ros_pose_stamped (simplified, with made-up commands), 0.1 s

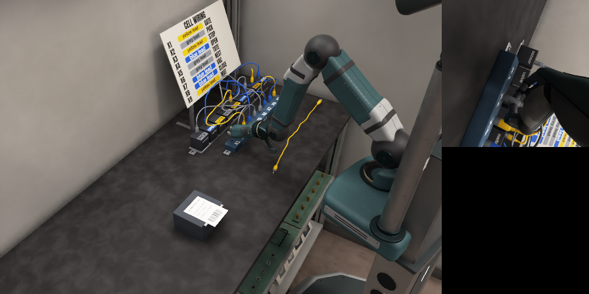R 646 55 51, 75 -47 -46, 53 85 0, 3, tips 18 33 107, 19 57 110, 7 45 64. Base. Camera -303 957 1027, 59 -51 -63, -66 -76 0
pose: {position: {x: 0.6455, y: 0.0553, z: 0.0508}, orientation: {x: 0.236, y: 0.820, z: -0.145, w: 0.501}}
gripper: {position: 0.0032}
thumb: {thumb_x: 0.0178, thumb_y: 0.0326, thumb_z: 0.1066}
index: {index_x: 0.0185, index_y: 0.0570, index_z: 0.1098}
middle: {middle_x: 0.0068, middle_y: 0.0446, middle_z: 0.0636}
base: {forward: 0.0000, left: 0.0000, turn_left: 0.000}

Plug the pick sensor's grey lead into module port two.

pose: {position: {x: 0.6466, y: 0.0545, z: 0.0497}, orientation: {x: 0.235, y: 0.820, z: -0.145, w: 0.501}}
gripper: {position: 0.0118}
thumb: {thumb_x: 0.0168, thumb_y: 0.0231, thumb_z: 0.1061}
index: {index_x: 0.0176, index_y: 0.0664, index_z: 0.1083}
middle: {middle_x: 0.0068, middle_y: 0.0442, middle_z: 0.0660}
base: {forward: 0.0001, left: 0.0000, turn_left: 0.000}
